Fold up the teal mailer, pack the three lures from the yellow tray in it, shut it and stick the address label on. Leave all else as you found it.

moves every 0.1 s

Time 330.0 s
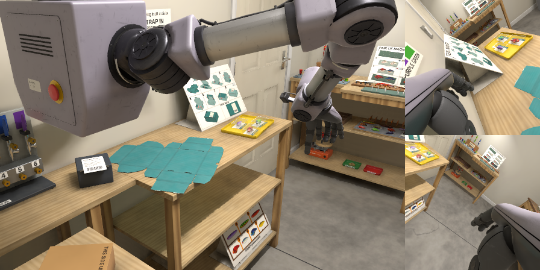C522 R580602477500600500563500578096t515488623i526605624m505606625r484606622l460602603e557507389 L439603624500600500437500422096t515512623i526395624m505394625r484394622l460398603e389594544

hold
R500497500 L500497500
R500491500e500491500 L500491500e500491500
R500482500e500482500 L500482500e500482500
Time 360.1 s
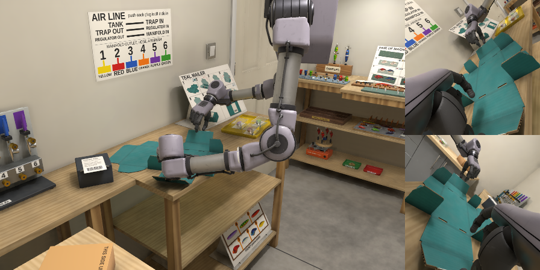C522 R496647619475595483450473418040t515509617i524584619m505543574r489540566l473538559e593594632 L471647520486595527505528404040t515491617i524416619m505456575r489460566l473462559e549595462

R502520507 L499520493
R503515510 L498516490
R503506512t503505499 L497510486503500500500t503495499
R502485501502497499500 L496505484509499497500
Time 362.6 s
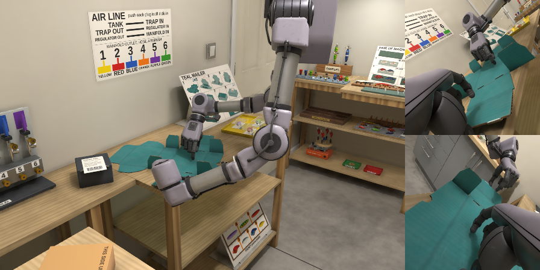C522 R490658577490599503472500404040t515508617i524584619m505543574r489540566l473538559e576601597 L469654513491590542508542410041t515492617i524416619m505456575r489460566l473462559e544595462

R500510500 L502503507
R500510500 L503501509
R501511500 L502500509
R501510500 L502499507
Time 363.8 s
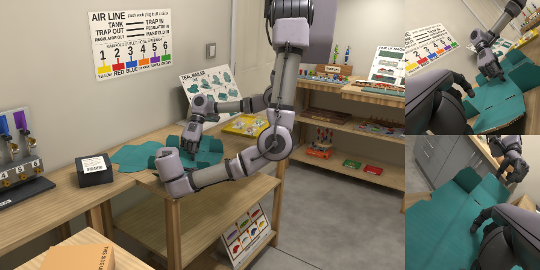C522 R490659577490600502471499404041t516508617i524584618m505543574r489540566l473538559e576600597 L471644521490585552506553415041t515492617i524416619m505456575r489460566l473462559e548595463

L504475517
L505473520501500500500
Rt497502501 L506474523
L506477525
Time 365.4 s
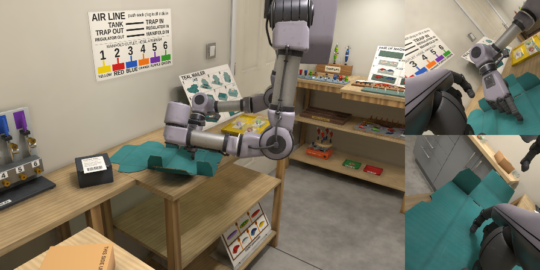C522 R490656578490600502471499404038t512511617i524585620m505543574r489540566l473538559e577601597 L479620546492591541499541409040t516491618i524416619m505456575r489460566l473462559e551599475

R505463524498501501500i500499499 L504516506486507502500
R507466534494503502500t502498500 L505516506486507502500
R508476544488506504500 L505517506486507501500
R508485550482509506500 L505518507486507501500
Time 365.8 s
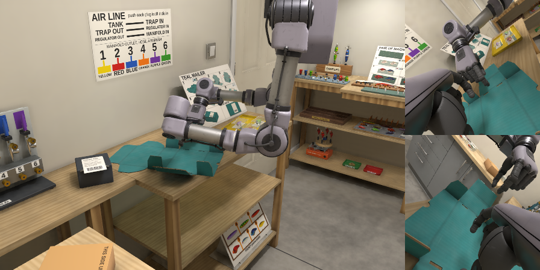C522 R493642591486599494467490406040t515509617i524584619m505543574r489540566l473538559e582600612 L481628547492597522489521403040t515492618i524416619m505456575r489460566l473462559e549600483

R509490554479510507500 L505518508486507502500
R509492554479511507500 L505520508486506502500
R508494556479512507500 L505524511489505502500
R507499553482511507500 L505527515494503501500
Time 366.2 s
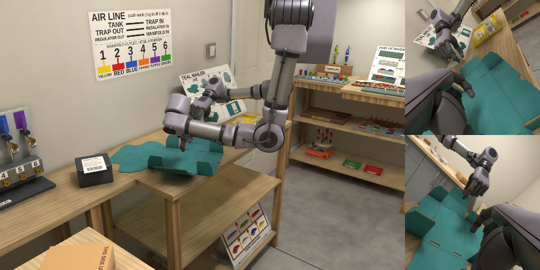C522 R496637612474591468457459420040t515509617i524584619m505543574r489540566l473538559e592594632 L483637551490599505480503402041t515492618i524416619m505456575r489460566l473462559e550601493

R505517541492509502500 L505528516497502500500
R504535527502506497500 L504528516
R501538512505503497500 L503523513
R501532505504501498500 L503517510
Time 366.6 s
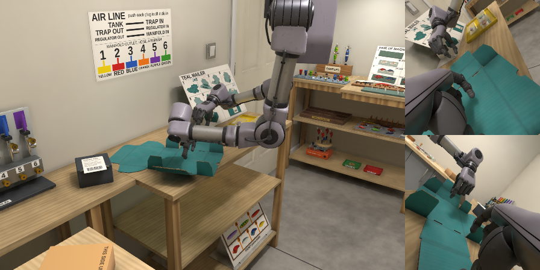C522 R498648624471590467450456426040t515508617i524584619m505543574r489540566l473538559e591593635 L485648557490600502478500402041t515492618i524416619m505456575r489460566l473462559e552600500

R501518502 L502509505
L500503502
R500501500
hold
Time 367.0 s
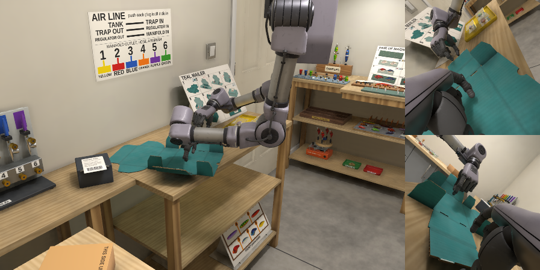C522 R498652625472590468449458425040t515508617i524584619m505543574r489540566l473538559e590594634 L485650559490599503478500402041t515492618i524416619m505456575r489460566l473462559e552600501

L500501500t500502502i500498502
R500501500 L500505500t500505506i500495507
L500509500t500506506i500495506
R500502500 L500511501t501508504i501491504
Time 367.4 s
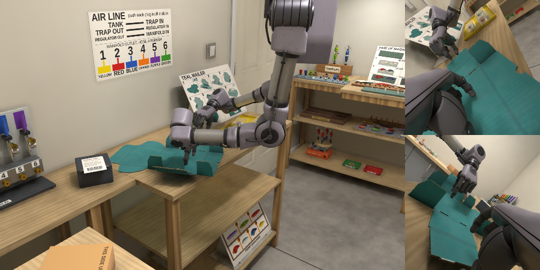C522 R498653625472591468449458425040t515508617i524584619m505543574r489540566l473538559e590594634 L485653559490599503478500402049t515497624i524410625m505456575r489460566l473462559e552600501

R499503500 L500511501t500511501i501490501
R499503499 L501510501
R500502499 L500508500i500496500
R500502499 L500507500
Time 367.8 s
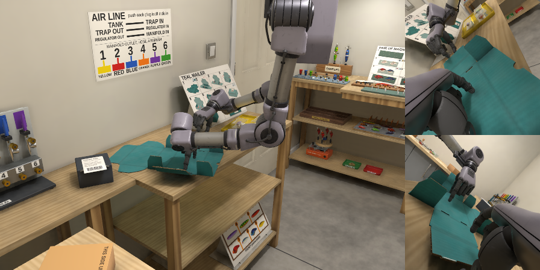C522 R498654625472591468449458425040t515508617i524584619m505543574r489540566l473538559e589594634 L485657559490599503478500402064t515507624i525400626m505456575r489460566l473462559e552600501

R500503500 L500506500
R499503499 L500507500
R499502499 L500507500
R500502500 L500509499
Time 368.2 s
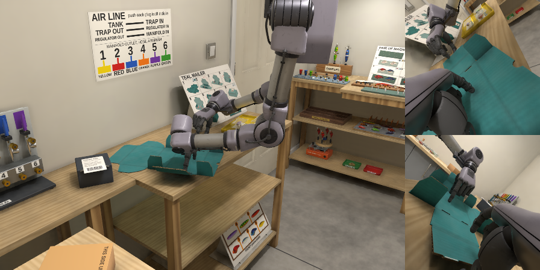C522 R498655624472590468449458425040t515508617i524584619m505543574r489540566l473538559e589594633 L485658559490599504478502403065t515508624i525400626m505456575r489460566l473462559e551600501

R500502500 L501511499
R499502495 L501513499
R498501491 L501514499t500499501
R498500491
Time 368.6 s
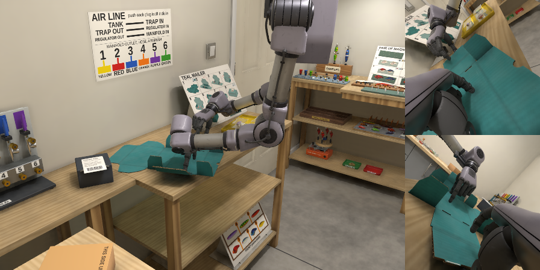C522 R497656622472590468449458425040t515508617i524584619m505543574r489540566l473538559e588595632 L485658559491599504477502403065t515508624i525400626m505456575r489460566l473462559e551600501

R499499493
R500495496498499501500
R501490499496499503500 Lt500498500
R501485499493499504500
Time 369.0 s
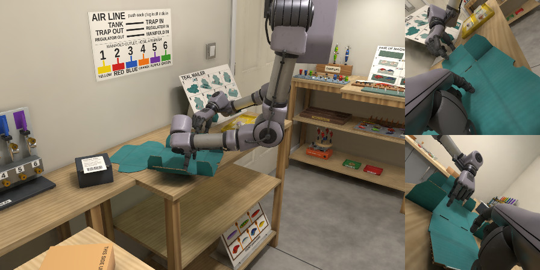C522 R496653620469588465451454426040t515508617i524584619m505543574r489540566l473538559e589595631 L485658559491600504477502403065t515508624i525400626m505456575r489460566l473462559e551600501

R501482497492499505500
R500481495495500504500 Lt499497501
R500482494
R498480490t501501500
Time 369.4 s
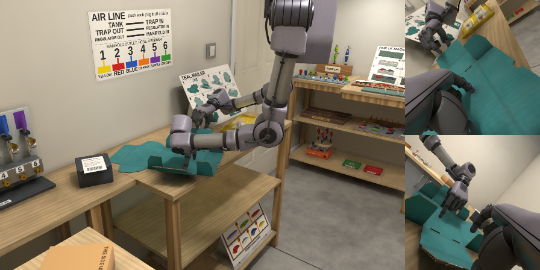C522 R496645617466585459454447429041t515508618i524584619m505543574r489540566l473538559e591595631 L485658559491600504477502403065t515508624i525400626m505456575r489460566l473462559e551600501

R497476487
R497474483
R496474481 Lt499497501
R494474477
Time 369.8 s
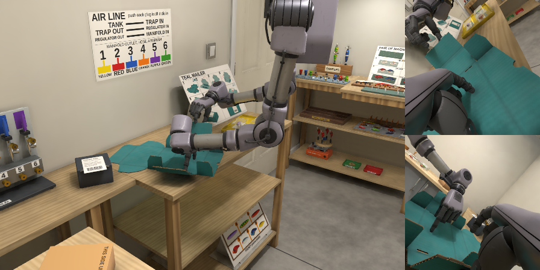C522 R494634610466585460454447429040t515508618i524584619m505543574r489540566l473538559e594595630 L485658559491600504477502403065t515508624i525400626m505456575r489460566l473462559e551600501

R494476474t500501499
R494480472 L501514499498499501500
R493483469 Li500501501
R493488470
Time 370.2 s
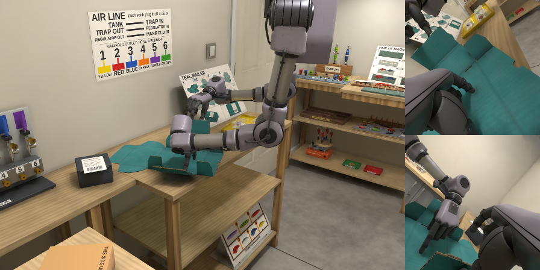C522 R491626597466585460453447429040t515509617i524584619m505543574r489540566l473538559e593597624 L485658559491600504478502403065t515508624i525400626m505456575r489460566l473462559e551600501

R494492473
R497496483 Lt500496501i500503501m500500499
R499498493 Lt500489502i500510502m500500497r500500498l500500498
Lt500487503i499512502r500500497
